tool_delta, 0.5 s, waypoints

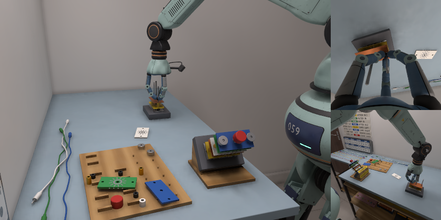R -27 314 1122, -2 100 -4, -49 -5 -87, 8, tips 0 -11 147, 11 7 146, -11 6 146. Base. Camera 405, 0 32 95, 100 0 0

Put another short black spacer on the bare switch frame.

R500500509500500500501t500499500i501501500m499501501 B500500500
